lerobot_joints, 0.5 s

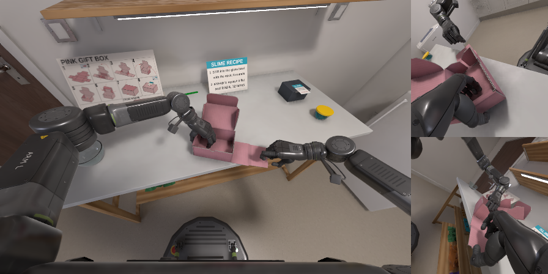R joints 13 70 -25 106 129 -54 -80, 371 -249 827, 9 42 -90, 20 88 43, 23, tips 16 20 108, 17 72 107, 6 44 73, -10 40 65, -21 39 59. L joints 84 25 -93 84 106 -61 -52, 469 21 821, 2 10 -99, 22 97 11, 52, tips 15 -13 124, 21 -81 125, 4 -81 125, -13 -81 121, -27 -83 109. Torso joints 249. Base. Head 0 48. Camera 107 -1 1331, 62 0 -79, 0 -100 0
{"right_j1.pos": 13.1, "right_j2.pos": 70.2, "right_j3.pos": -24.6, "right_j4.pos": 106.1, "right_j5.pos": 128.9, "right_j6.pos": -54.3, "right_j7.pos": -80.0, "right_grip.pos": 24, "right_thumb_x.pos": 16.0, "right_thumb_y.pos": 20.1, "right_thumb_z.pos": 108.4, "right_index_x.pos": 16.7, "right_index_y.pos": 72.4, "right_index_z.pos": 106.7, "right_middle_x.pos": 6.3, "right_middle_y.pos": 43.6, "right_middle_z.pos": 73.4, "right_ring_x.pos": -9.7, "right_ring_y.pos": 40.1, "right_ring_z.pos": 65.2, "right_little_x.pos": -21.1, "right_little_y.pos": 39.2, "right_little_z.pos": 59.2, "left_j1.pos": 84.3, "left_j2.pos": 25.4, "left_j3.pos": -92.9, "left_j4.pos": 83.5, "left_j5.pos": 105.8, "left_j6.pos": -60.8, "left_j7.pos": -52.0, "left_grip.pos": 54, "left_thumb_x.pos": 15.1, "left_thumb_y.pos": -13.4, "left_thumb_z.pos": 124.2, "left_index_x.pos": 21.3, "left_index_y.pos": -80.5, "left_index_z.pos": 125.0, "left_middle_x.pos": 3.8, "left_middle_y.pos": -80.8, "left_middle_z.pos": 125.0, "left_ring_x.pos": -12.7, "left_ring_y.pos": -81.0, "left_ring_z.pos": 121.3, "left_little_x.pos": -27.0, "left_little_y.pos": -82.9, "left_little_z.pos": 108.8, "t1.pos": 249.2, "forward.pos": 0.0, "left.pos": 0.0, "turn_left.pos": 0.0, "pan.pos": 0.1, "tilt.pos": 47.6}

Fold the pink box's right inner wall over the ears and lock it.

{"right_j1.pos": 10.8, "right_j2.pos": 65.7, "right_j3.pos": -25.1, "right_j4.pos": 101.9, "right_j5.pos": 128.6, "right_j6.pos": -54.5, "right_j7.pos": -85.0, "right_grip.pos": 28, "right_thumb_x.pos": 15.9, "right_thumb_y.pos": 18.2, "right_thumb_z.pos": 106.1, "right_index_x.pos": 16.4, "right_index_y.pos": 75.6, "right_index_z.pos": 107.1, "right_middle_x.pos": 6.3, "right_middle_y.pos": 43.7, "right_middle_z.pos": 74.6, "right_ring_x.pos": -9.7, "right_ring_y.pos": 40.2, "right_ring_z.pos": 66.4, "right_little_x.pos": -21.0, "right_little_y.pos": 38.8, "right_little_z.pos": 60.0, "left_j1.pos": 83.9, "left_j2.pos": 24.8, "left_j3.pos": -94.2, "left_j4.pos": 83.3, "left_j5.pos": 104.2, "left_j6.pos": -60.5, "left_j7.pos": -51.3, "left_grip.pos": 60, "left_thumb_x.pos": 15.2, "left_thumb_y.pos": -13.5, "left_thumb_z.pos": 124.2, "left_index_x.pos": 20.3, "left_index_y.pos": -89.5, "left_index_z.pos": 126.0, "left_middle_x.pos": 3.8, "left_middle_y.pos": -82.0, "left_middle_z.pos": 125.5, "left_ring_x.pos": -12.7, "left_ring_y.pos": -81.0, "left_ring_z.pos": 121.3, "left_little_x.pos": -27.0, "left_little_y.pos": -82.9, "left_little_z.pos": 108.7, "t1.pos": 248.6, "forward.pos": 0.0, "left.pos": 0.0, "turn_left.pos": 0.0, "pan.pos": 0.2, "tilt.pos": 47.7}
